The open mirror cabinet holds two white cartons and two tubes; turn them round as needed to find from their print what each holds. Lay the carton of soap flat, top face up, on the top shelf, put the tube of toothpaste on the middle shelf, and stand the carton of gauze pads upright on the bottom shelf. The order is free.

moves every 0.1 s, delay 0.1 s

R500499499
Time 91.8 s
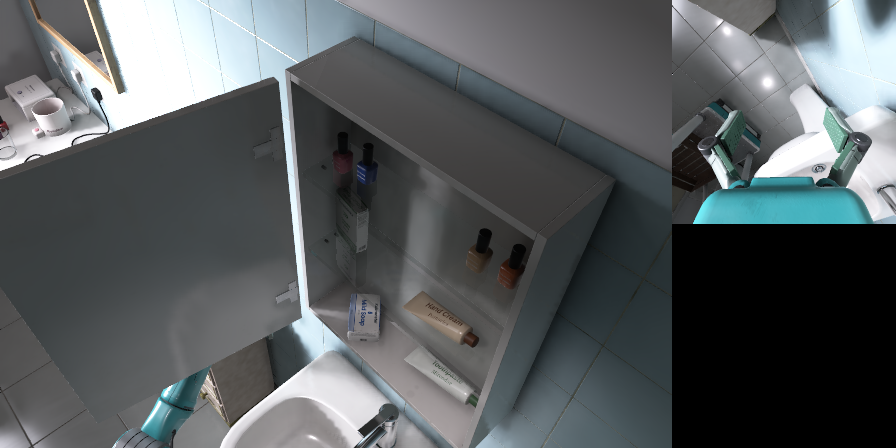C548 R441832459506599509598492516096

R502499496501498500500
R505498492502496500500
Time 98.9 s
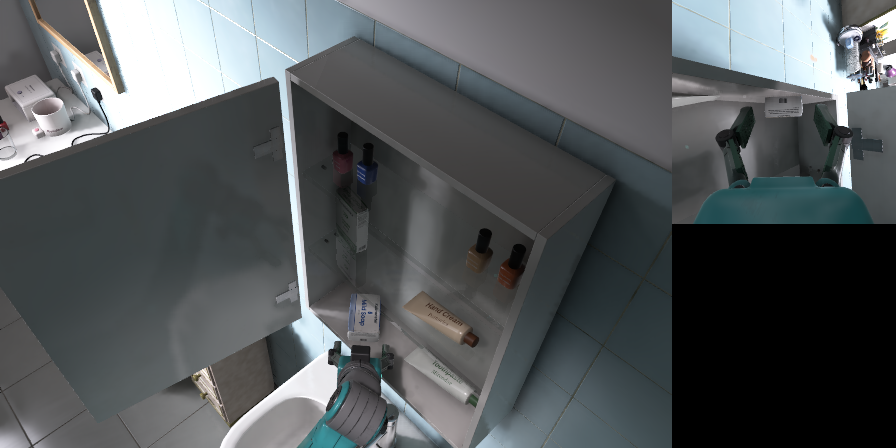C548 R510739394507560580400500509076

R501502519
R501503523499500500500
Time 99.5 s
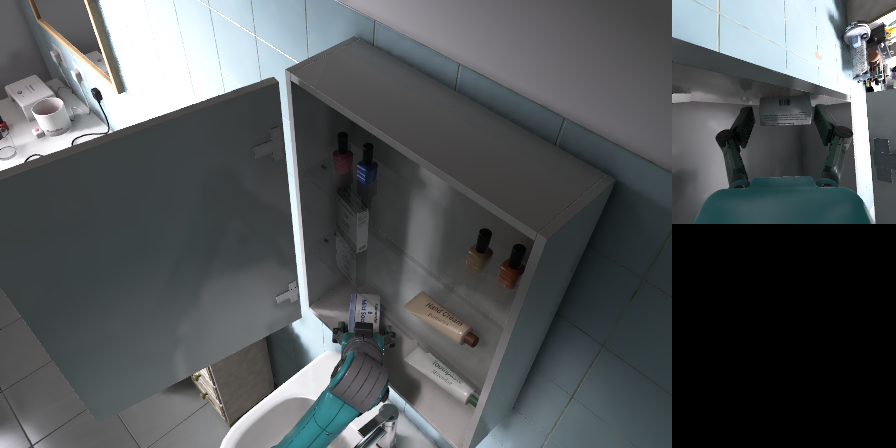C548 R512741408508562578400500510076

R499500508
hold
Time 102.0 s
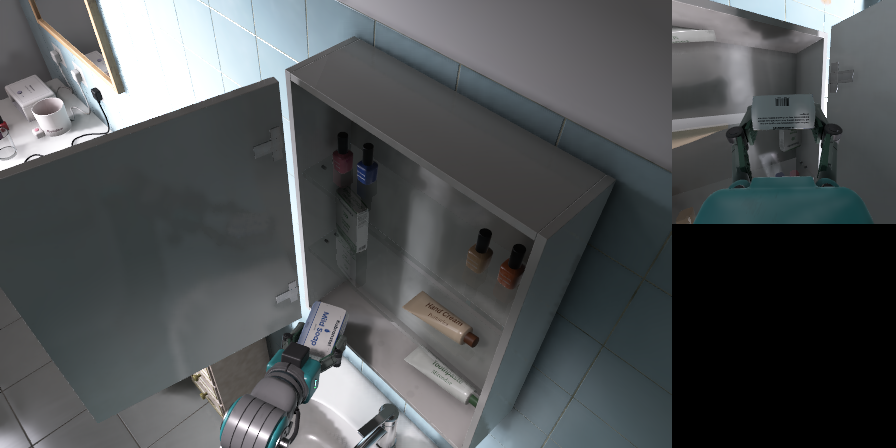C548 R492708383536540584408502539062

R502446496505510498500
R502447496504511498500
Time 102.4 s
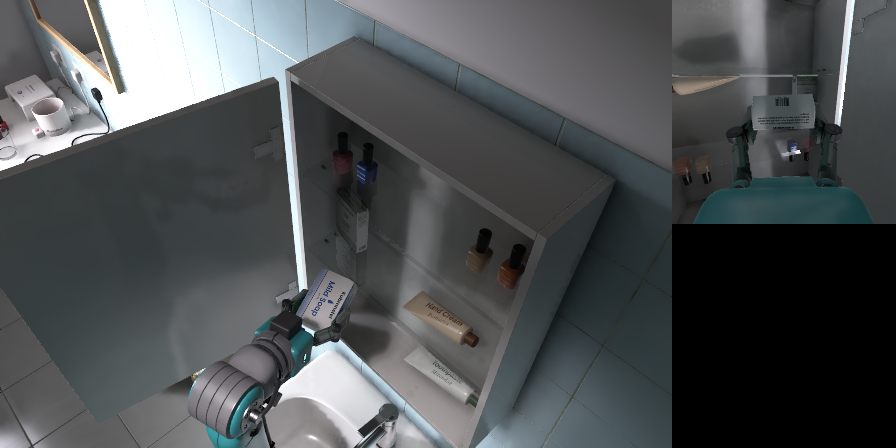C548 R494685382551533579415502553062

R503447496505511497500
R502447496504510497500
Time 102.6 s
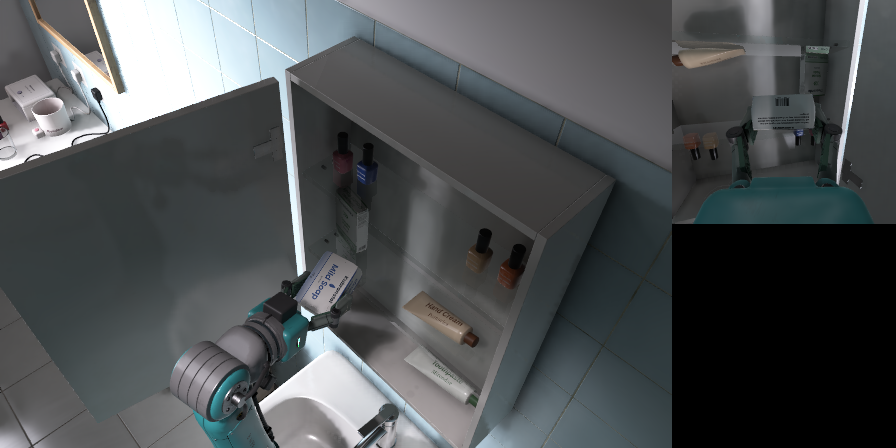C548 R495673381558529576420502560062

R502448496504510497500
R502452496504510497500
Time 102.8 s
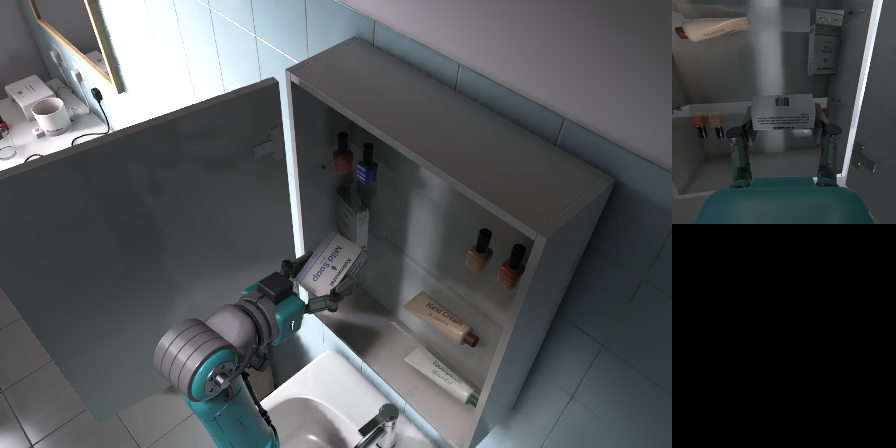C548 R496662380564526572425501566062

R501464497503508498500
R500476497502505499500
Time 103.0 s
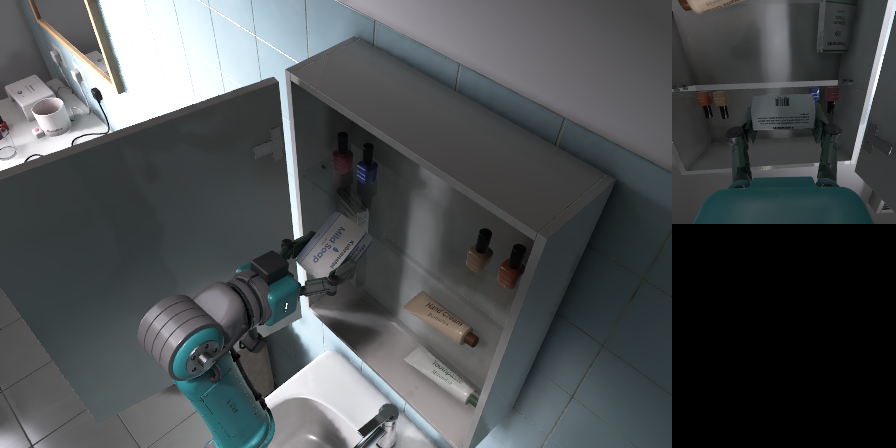C548 R497651379570523568430501572062

R499488498
R498496499501501499500
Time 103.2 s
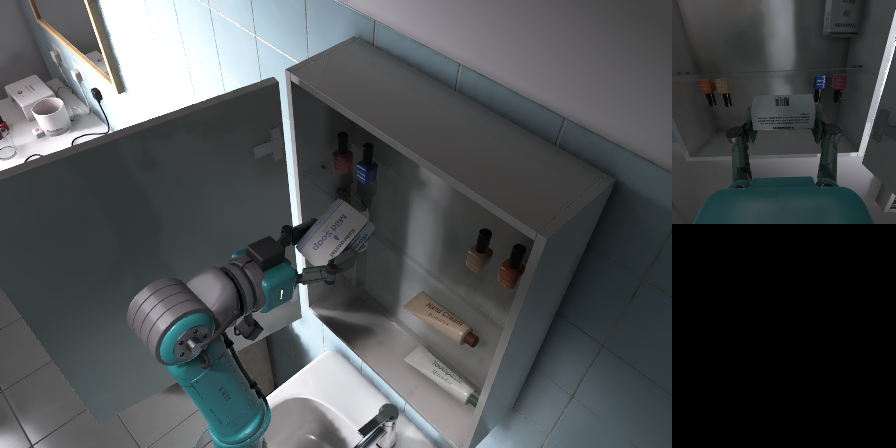C548 R497646379573522565433500574062

hold
R499499500
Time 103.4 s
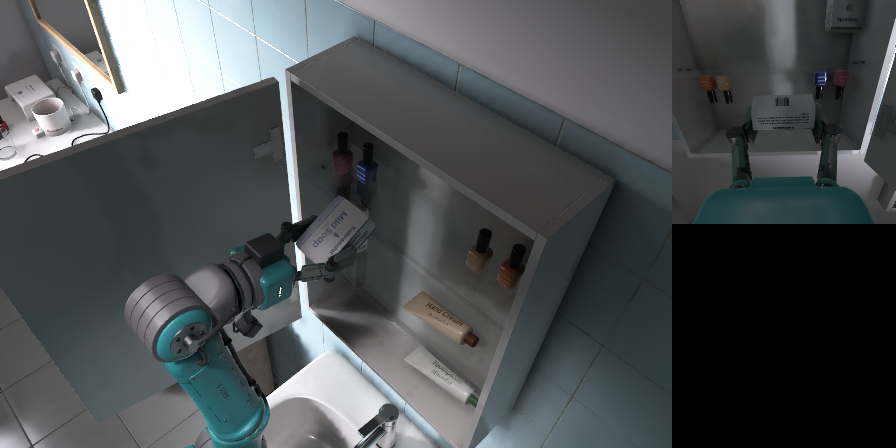C548 R497645379573521565434500575062

R500499500
R503499503499500501500
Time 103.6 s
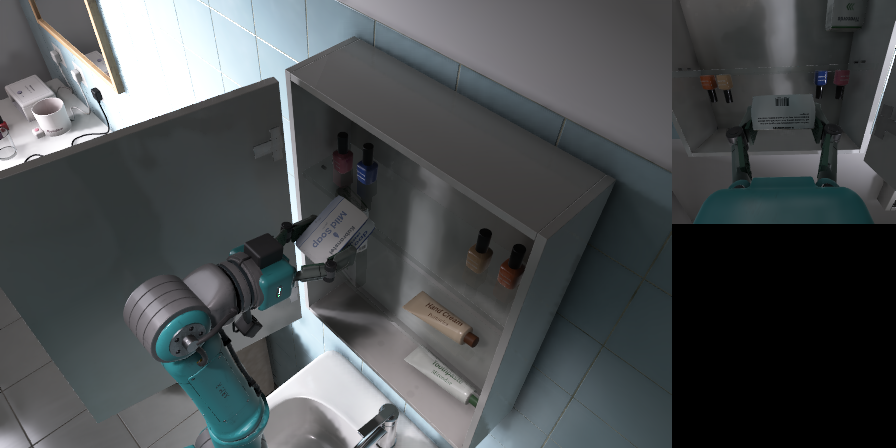C548 R497645379573521565434500575062

R507500507497500504500
R514501515493500507500
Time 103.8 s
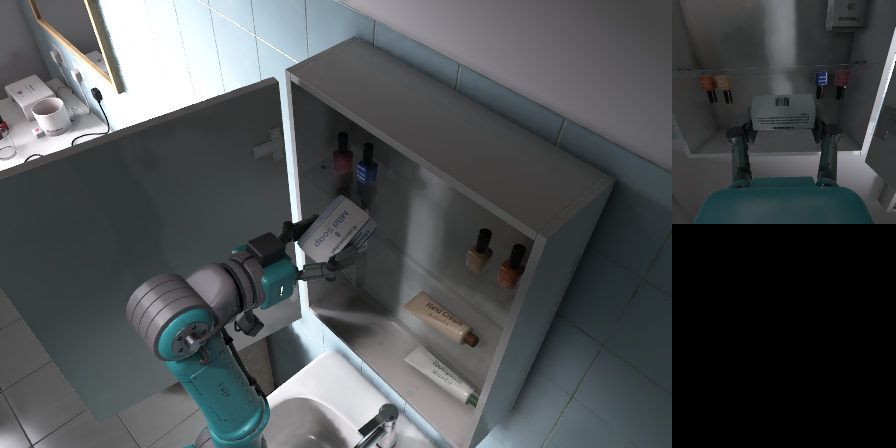C548 R498645380573522565434500575062

R521502521491500509500
R526503524490500511500
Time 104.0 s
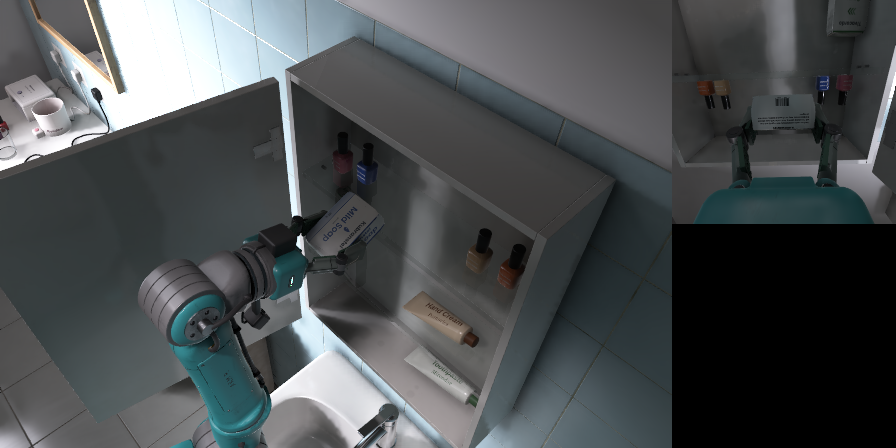C548 R501645383572529563434500575062

R527502524489500512500
R525502523489501511500
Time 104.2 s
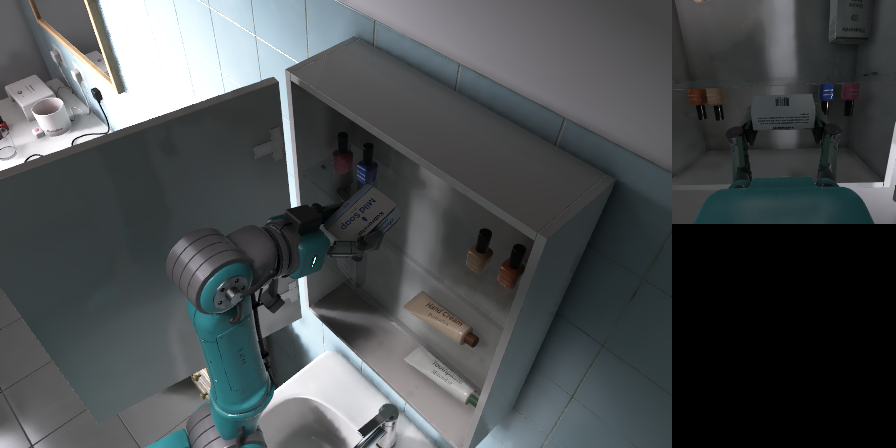C548 R508647388569540561434500575062

R523502522491501510500
R517502517493500508500
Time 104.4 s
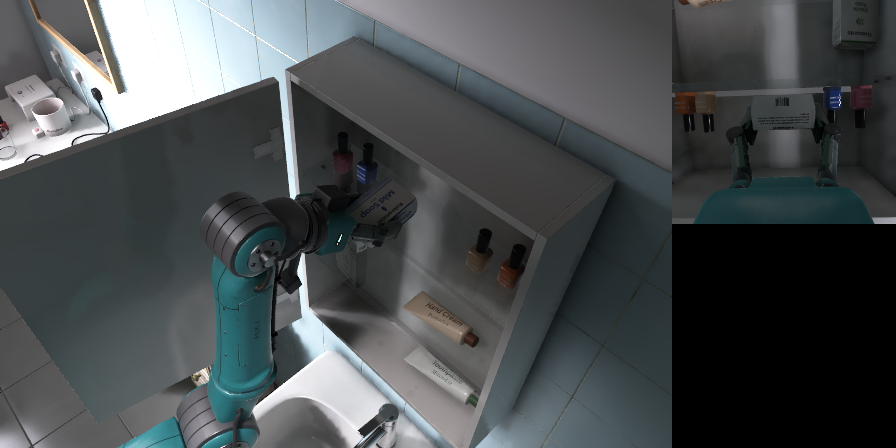C548 R514647394564551557434500575062

R511503510495500505500
R506504506
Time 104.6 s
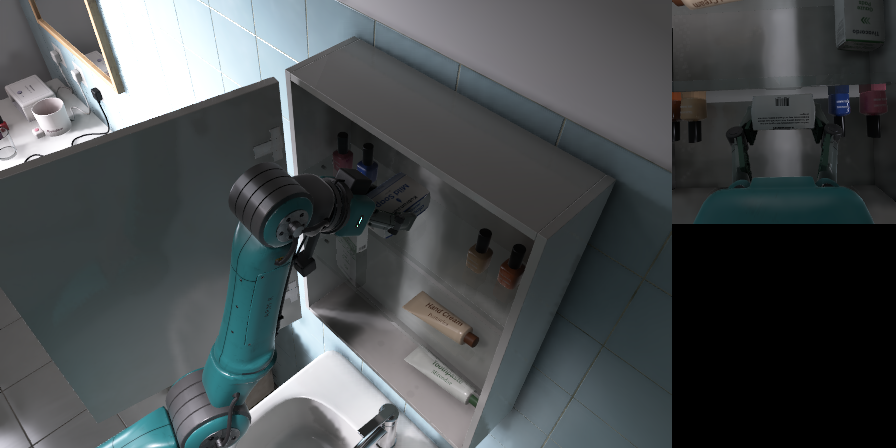C548 R518648398560559553434500575062

R503505503500500500514
R501503501500500500500
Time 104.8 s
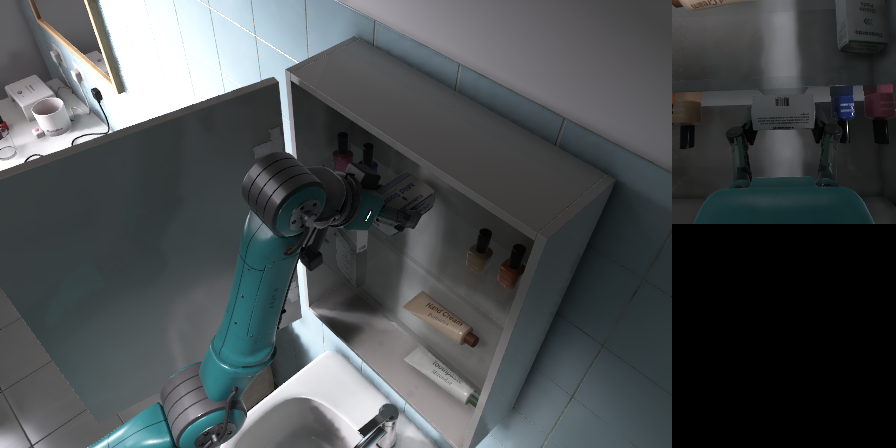C548 R520650400559561552434500575062

hold
R498499499
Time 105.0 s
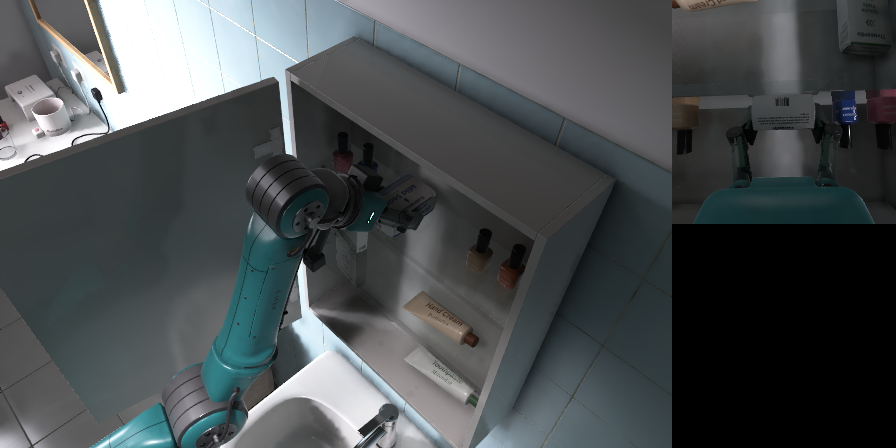C548 R521651400559562552434500575062

hold
hold
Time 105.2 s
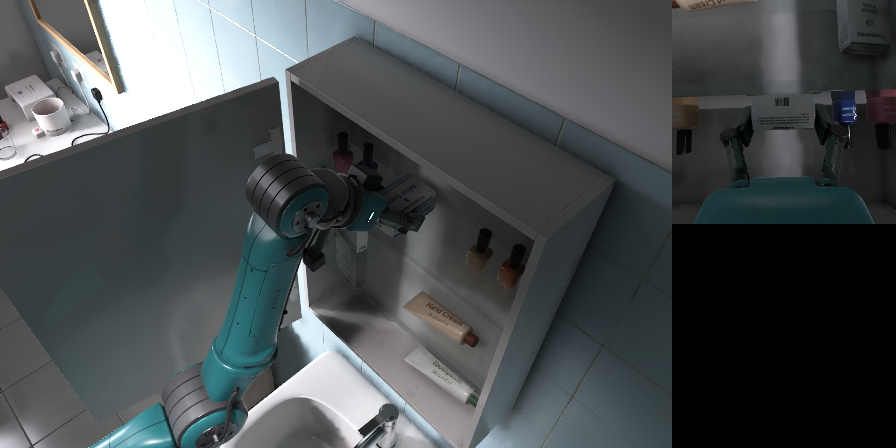C548 R521651400559562552434500575076

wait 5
R498498498
hold
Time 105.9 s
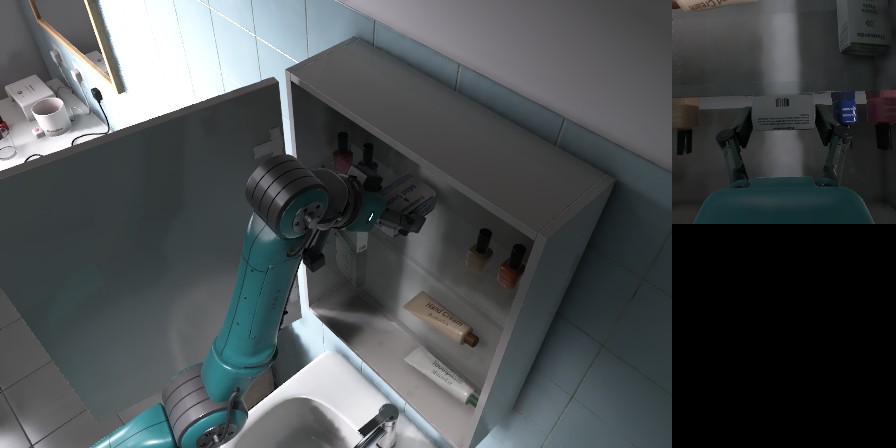C548 R521651400559562552434500575076

R499498499
hold
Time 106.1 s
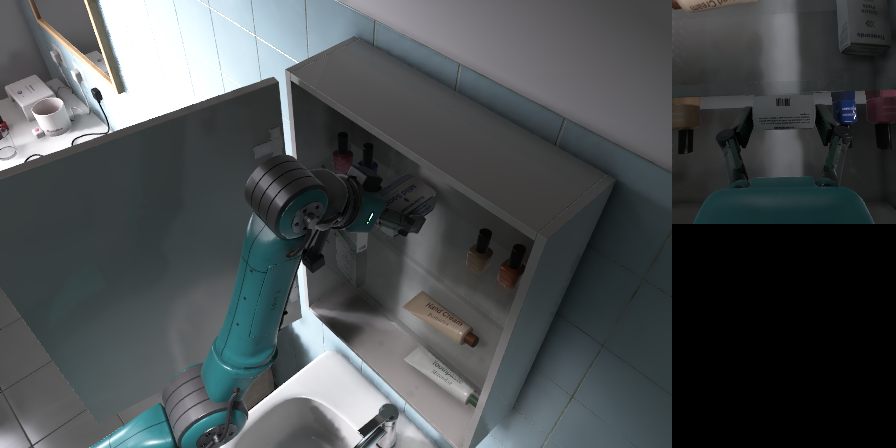C548 R521651400559561552434500575076

R498498499
R495498496502500498500
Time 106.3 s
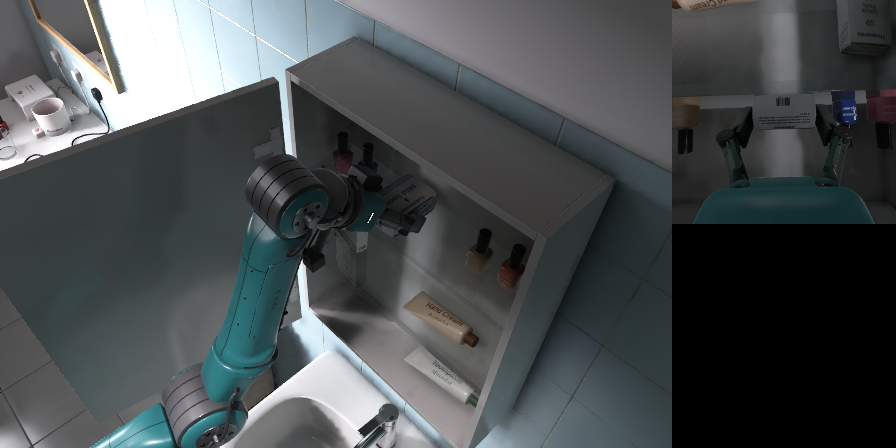C548 R521651400559561552434500575076

R490497491504500496500
R483496485507500493500
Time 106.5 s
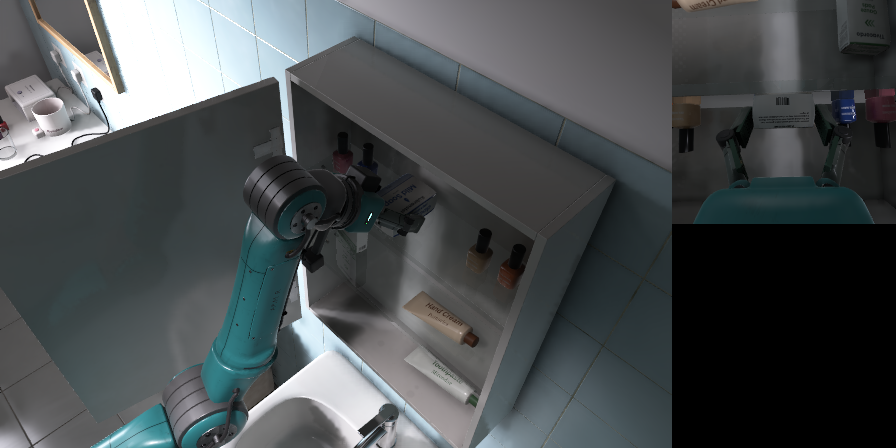C548 R520650399560560553434500575076

R476495479509499490500
R474495476510497489500
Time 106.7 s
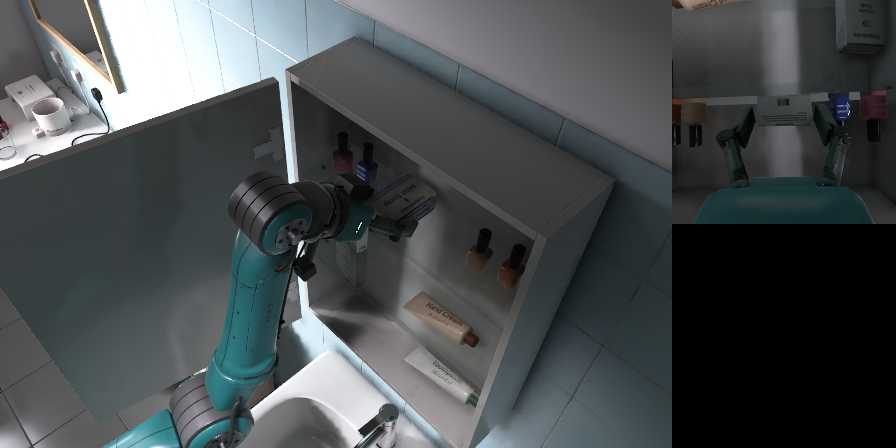C548 R516650396563554556434500575076

R474497478510494490470
R476505484507489492500
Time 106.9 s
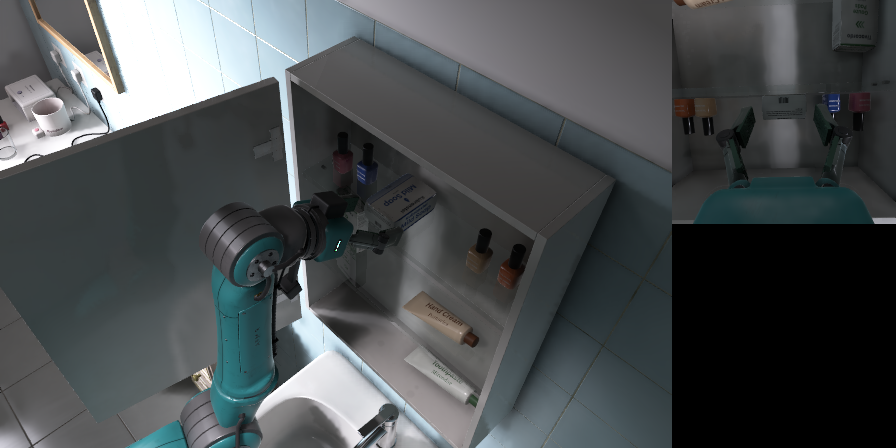C548 R511649391567544561433500574076

R479514491504485495500
R483524499501483499500
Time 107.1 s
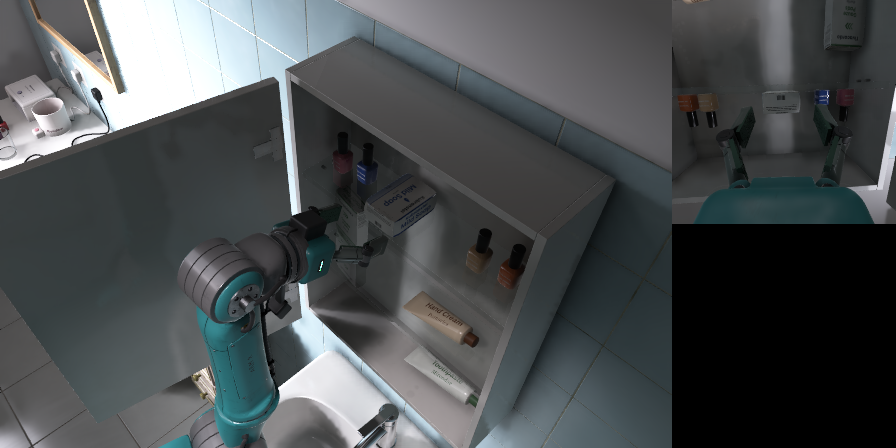C548 R505650388564536568427501569076

R485532506499482501500
R486535508498482501500
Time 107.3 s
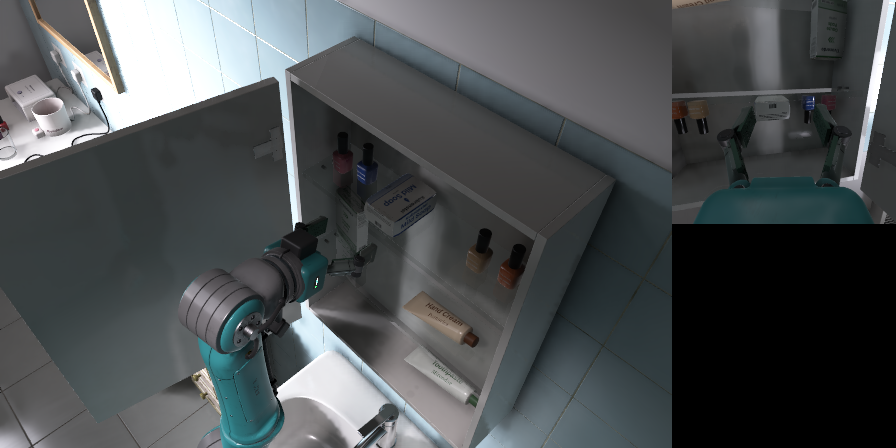C548 R502655387556534575420501559069

R487536508498482501500
R487536508498481501500
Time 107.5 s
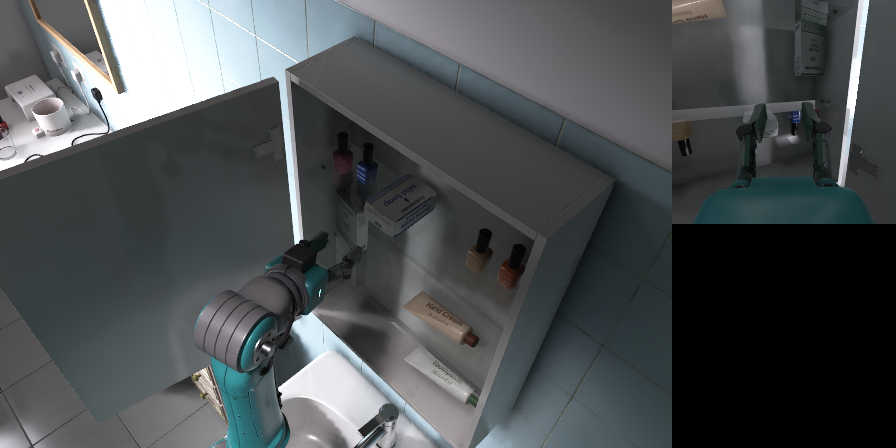C548 R499663390546535582412502548046

R487535509498481501500
R491533511498482501500
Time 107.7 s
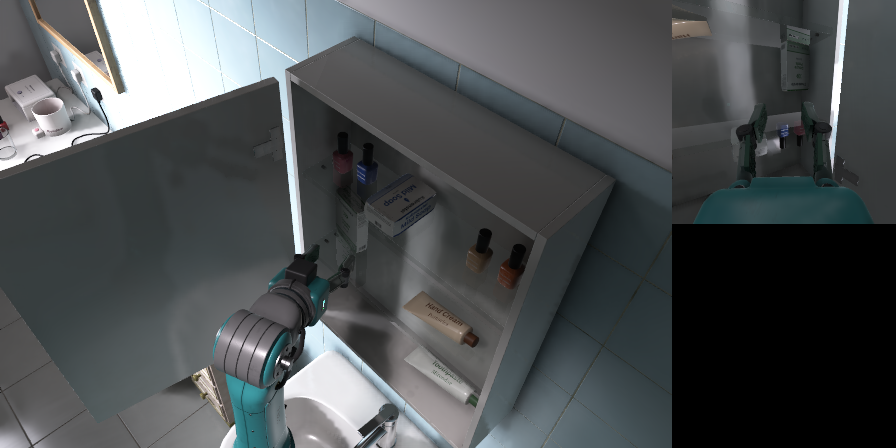C548 R496671391534536587407502536046

R497531515497483501500
R507526522495483502500
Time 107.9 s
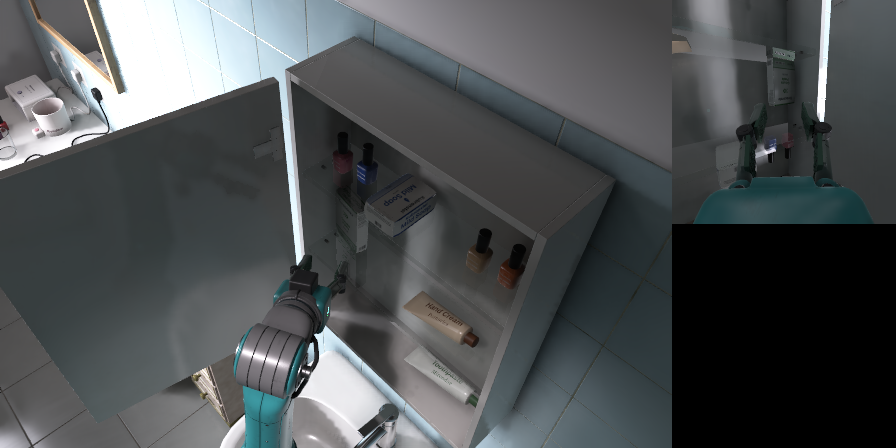C548 R494679394522538590403502523046

R517520527494484502500
R524512529494487501500
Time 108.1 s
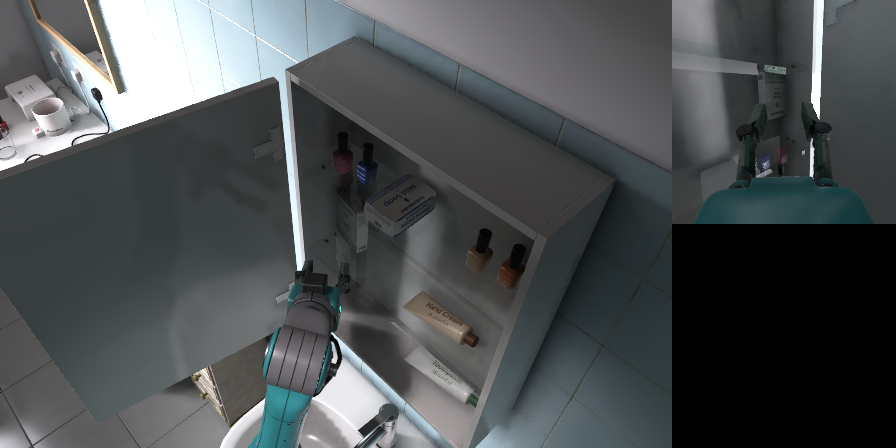C548 R496685399510541591401501510046

R527506529494490500500
R522501522495494499500
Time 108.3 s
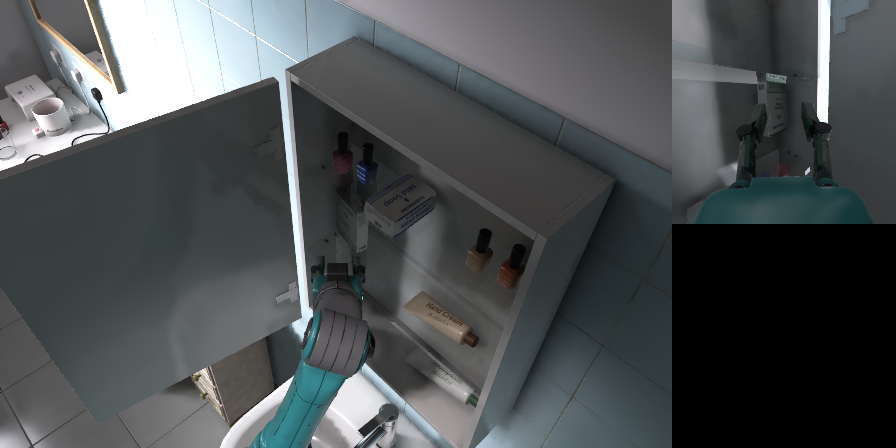C548 R502689405499545589400500499046

R514499513497497499500
R506498505
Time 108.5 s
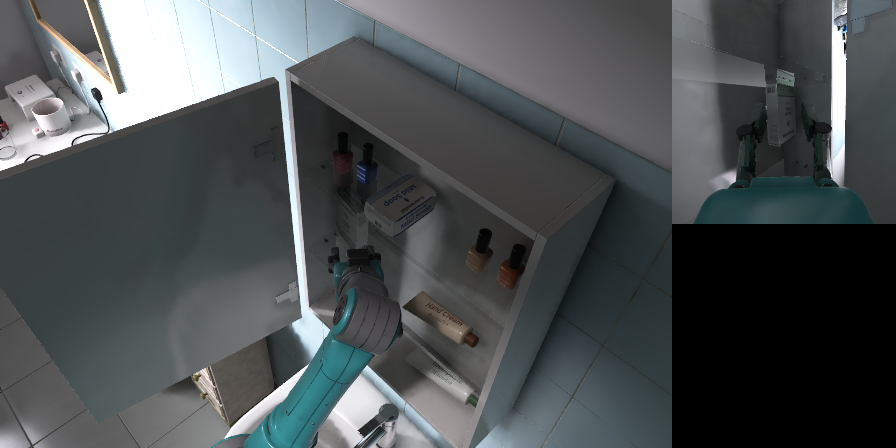C548 R507690411494549587400500493046

R501498501
R499497500500501500500
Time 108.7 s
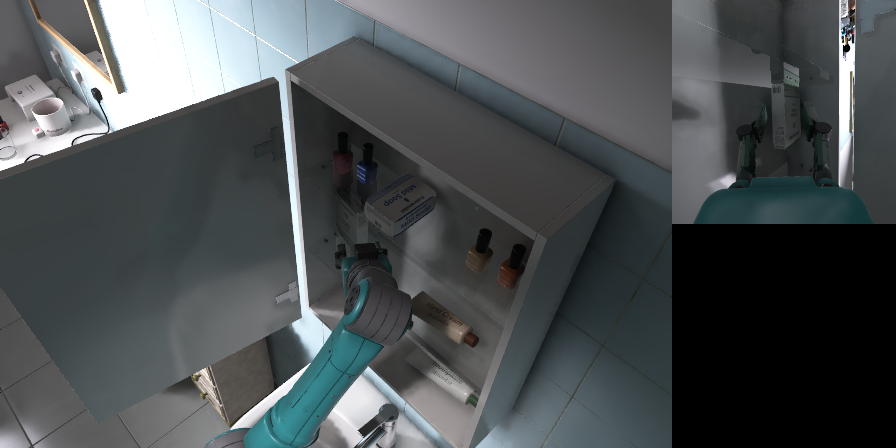C548 R509690412493550586400500492046

hold
R499499500
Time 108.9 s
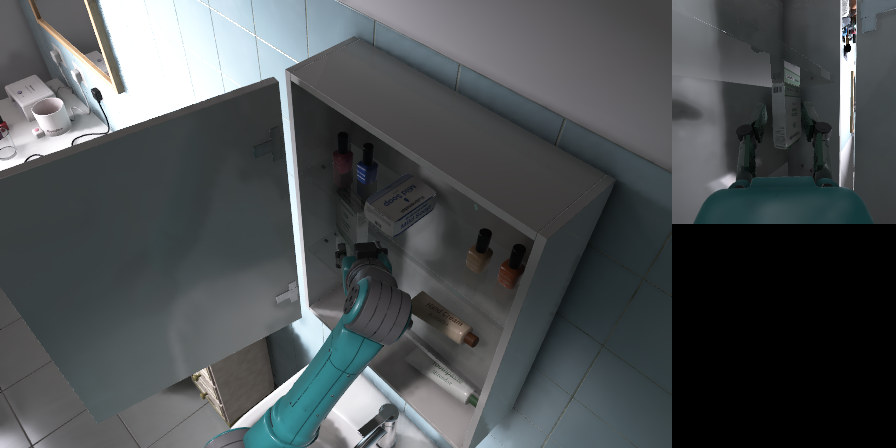C548 R509689412493550586400500492046

R498501505
R498501512
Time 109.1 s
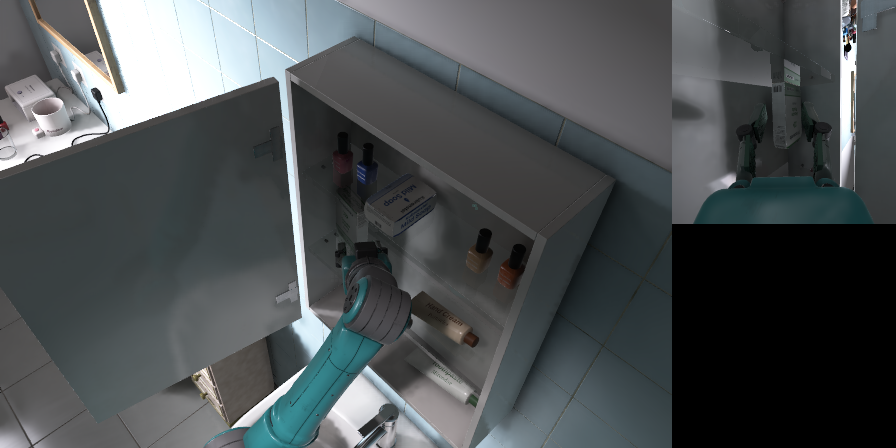C548 R509689412493550586400500493046

R497501516
R497501516
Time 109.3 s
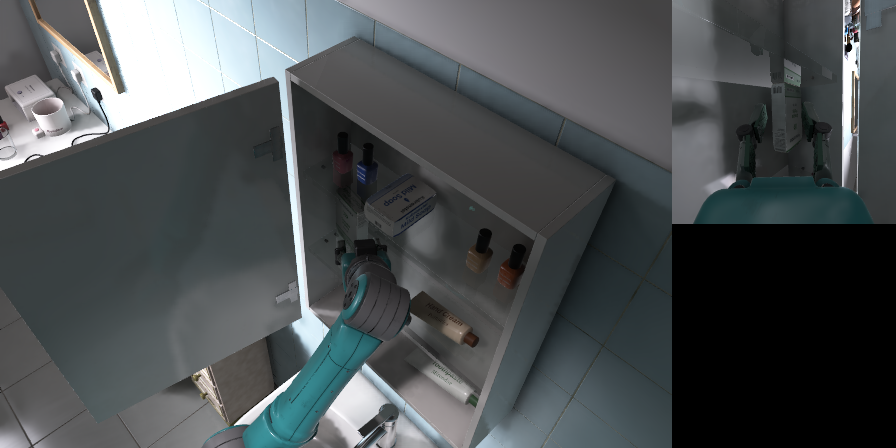C548 R509690415493550586400500493046

R497500515500501500500
R498499513
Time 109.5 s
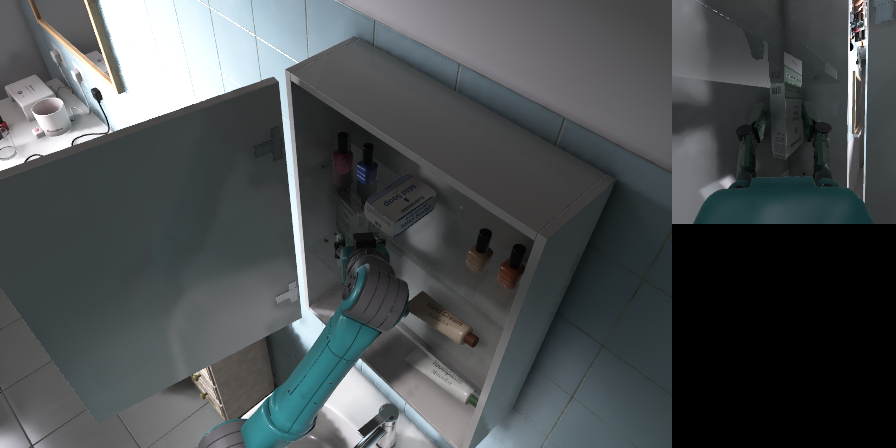C548 R509691419493550586400500492046

R498499510
R497499505
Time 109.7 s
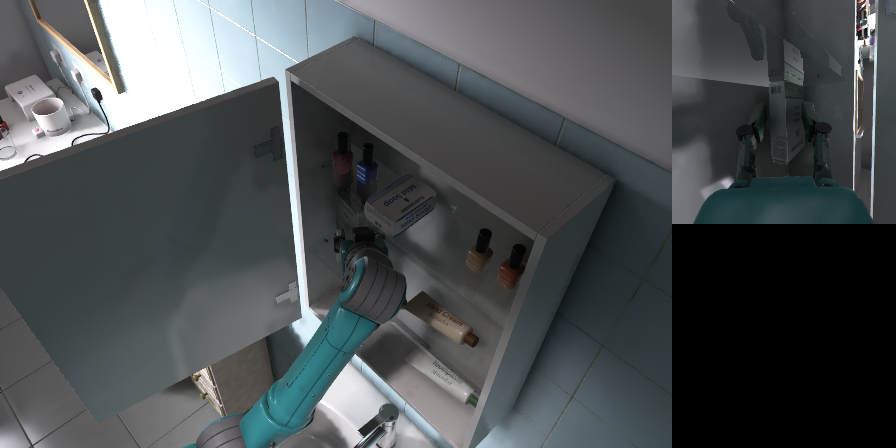C548 R508691422494550586400500493046

R495498500
R493498496
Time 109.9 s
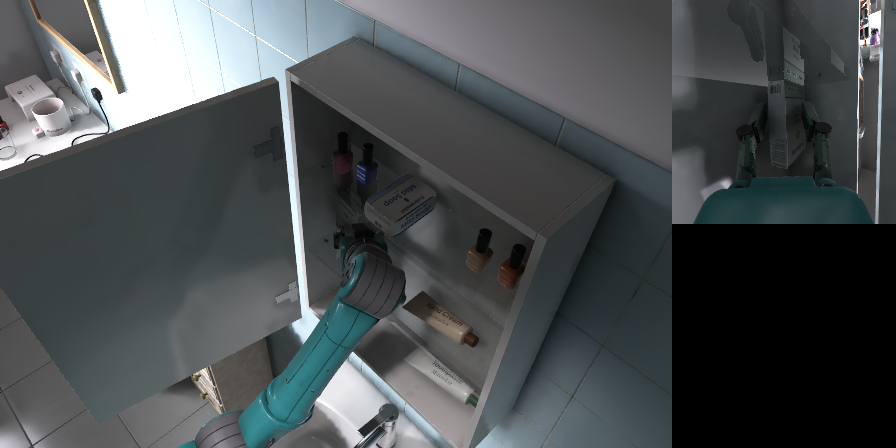C548 R508691424494550586400500493046

R492499493
R491499492
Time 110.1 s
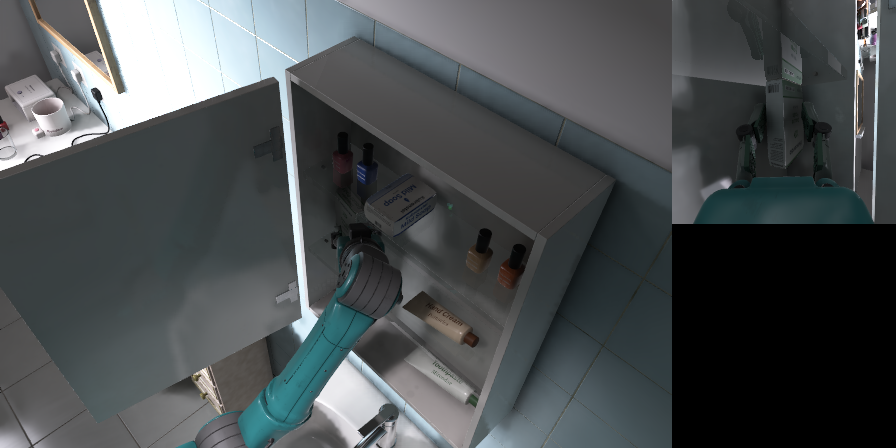C548 R507691423494550586400500493046

R491499493
R492499494
